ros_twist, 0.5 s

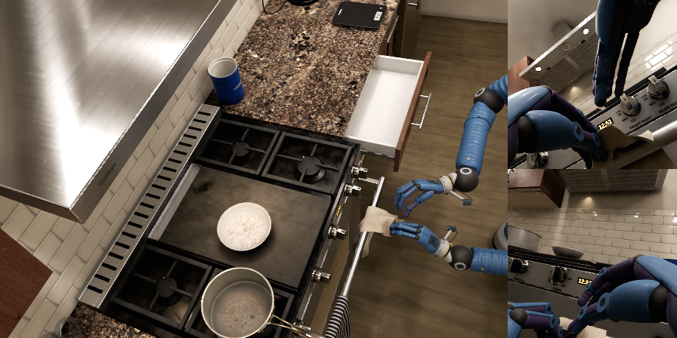R 844 -142 832, 84 17 -51, 52 -52 68, 20, tips 15 24 144, 23 59 142, 6 59 142, -11 60 138. L 885 -127 774, 60 -76 -25, -29 8 -95, 0, tips 8 -36 143, 16 -45 143, 5 -49 145, -11 -42 138. Camera 1418 565 2310, -9 -61 -79, -92 36 -17

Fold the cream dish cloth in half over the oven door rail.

right_twist: {linear: {x: -0.056, y: -0.032, z: 0.002}, angular: {x: -0.14, y: -0.04, z: 0.06}}
right_gripper: {position: 0.027}
right_thumb: {thumb_x: 0.000, thumb_y: -0.005, thumb_z: 0.000}
right_index: {index_x: 0.000, index_y: 0.005, index_z: 0.000}
right_middle: {middle_x: 0.000, middle_y: 0.008, middle_z: 0.000}
right_ring: {ring_x: 0.000, ring_y: 0.005, ring_z: 0.000}
left_twist: {linear: {x: 0.000, y: 0.000, z: 0.000}, angular: {x: 0.00, y: 0.00, z: 0.00}}
left_gripper: {position: 0.000}
left_thumb: {thumb_x: 0.000, thumb_y: 0.000, thumb_z: 0.000}
left_index: {index_x: 0.000, index_y: 0.000, index_z: 0.000}
left_middle: {middle_x: 0.000, middle_y: 0.000, middle_z: 0.000}
left_ring: {ring_x: 0.000, ring_y: 0.000, ring_z: 0.000}
